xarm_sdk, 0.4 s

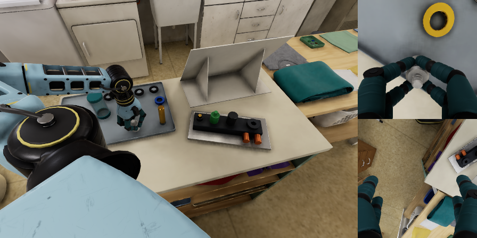R 541 -178 488, 0 0 -100, 0 100 0, 112, tips 19 -66 131, 19 66 131, -19 66 131, -19 -66 131. L 256 468 48, 0 0 -100, 99 16 0, 0, tips 21 5 127, 19 -10 128, -19 -8 129, -19 10 130. Base. Head 46 52. Camera 105 56 597, 42 44 -79, 72 -69 0
right.set_servo_cartesian([540.9, -178.1, 487.9, -179.9, -0.1, -180.0])
right.set_gripper_position(850)
right.move_thumb(18.6, -65.8, 131.2)
right.move_index(18.6, 65.7, 131.2)
right.move_middle(-18.6, 65.7, 131.2)
right.move_ring(-18.6, -65.7, 131.2)
left.set_servo_cartesian([255.5, 468.3, 48.5, -180.0, 0.0, 99.1])
left.set_gripper_position(0)
left.move_thumb(21.3, 4.5, 127.1)
left.move_index(18.6, -10.4, 128.5)
left.move_middle(-18.6, -8.2, 129.1)
left.move_ring(-18.6, 9.6, 129.6)
base.move(0.0, 0.0, 0.0)
head.move(46.2, 52.0)

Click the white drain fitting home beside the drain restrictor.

right.set_servo_cartesian([540.2, -178.7, 488.0, -180.0, -0.1, -180.0])
left.set_servo_cartesian([291.8, 392.5, 102.5, -180.1, 0.0, 101.6])
left.move_thumb(18.9, -14.1, 115.1)
left.move_index(18.6, 23.4, 104.5)
left.move_middle(-18.6, 26.5, 102.8)
left.move_ring(-18.6, -25.9, 102.6)
base.move(0.1, -0.1, 0.0)
head.move(46.1, 52.0)
